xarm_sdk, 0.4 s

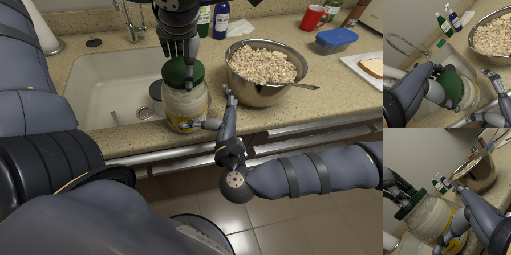R 386 191 1010, 21 97 -10, 98 -20 10, 96, tips 15 -36 106, 21 130 107, 4 130 108, -13 130 104, -30 123 86. L 384 234 1102, 0 -2 -100, -77 -64 1, 94, tips 14 9 124, 21 -98 125, 4 -101 125, -13 -97 122, -28 -92 107. Camera 112 41 1345, 48 31 -82, 55 -83 0
right.set_servo_cartesian([386.1, 190.9, 1009.7, 135.1, -81.6, 123.3])
right.set_gripper_position(850)
right.move_thumb(14.5, -35.9, 106.5)
right.move_index(21.1, 129.7, 107.4)
right.move_middle(3.7, 130.5, 108.3)
right.move_ring(-12.9, 130.4, 104.3)
right.move_little(-30.1, 122.7, 86.2)
left.set_servo_cartesian([384.4, 233.9, 1102.1, 179.3, -0.6, -50.4])
left.set_gripper_position(831)
left.move_thumb(13.8, 9.3, 123.8)
left.move_index(21.1, -98.5, 125.4)
left.move_middle(3.6, -100.6, 125.4)
left.move_ring(-12.5, -97.2, 121.7)
left.move_little(-28.1, -92.4, 107.4)

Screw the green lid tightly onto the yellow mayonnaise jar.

right.set_servo_cartesian([385.2, 190.0, 1010.2, 134.5, -81.7, 123.9])
right.move_thumb(14.7, -36.2, 106.3)
right.move_index(21.1, 129.9, 107.2)
right.move_middle(3.7, 130.5, 108.6)
right.move_little(-31.0, 124.9, 83.1)
left.set_servo_cartesian([387.0, 218.6, 1114.2, 179.6, -0.3, -38.1])
left.set_gripper_position(701)
left.move_thumb(13.0, -34.9, 126.0)
left.move_index(20.2, -73.3, 126.4)
left.move_middle(3.7, -84.9, 125.2)
left.move_ring(-11.8, -91.6, 122.2)
